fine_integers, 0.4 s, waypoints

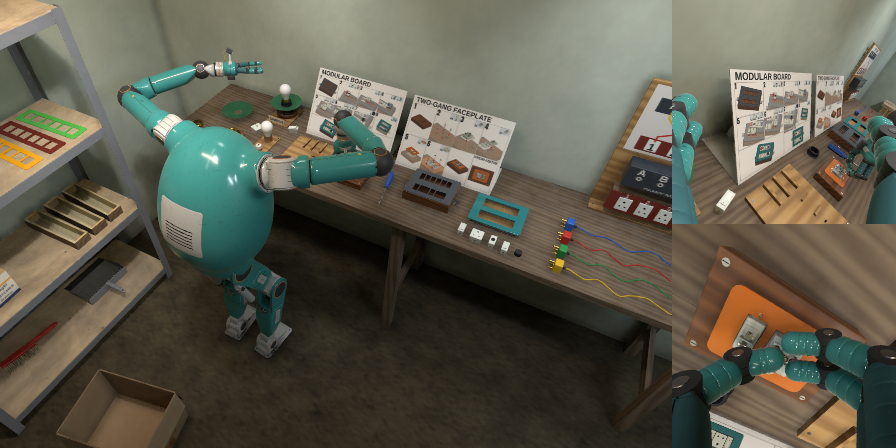R 453 -250 894, 4 -4 -100, -60 80 -6, 0, tips 0 -9 130, 12 6 130, -12 8 131. L 533 213 1163, 64 -76 -7, -70 -62 35, 126, tips 0 75 145, 12 -74 147, -12 -74 147. Base. Camera -862 -991 2171, 58 35 -73, 51 -86 0
45341,-24983,89364,-9898,29490,-748,0,0,-864,12980,1152,646,13019,-1151,797,13120,53258,21342,116343,17985,-4670,14111,12610,0,7494,14537,1152,-7371,14691,-1152,-7371,14691,0,0,0

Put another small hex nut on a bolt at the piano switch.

45631,-26589,87757,-11749,28831,-848,0,0,-746,12921,1152,620,13002,-1152,615,13040,53278,21359,116337,17993,-4667,14110,12610,0,7511,14591,1151,-7362,14697,-1152,-7363,14697,7,-2,0
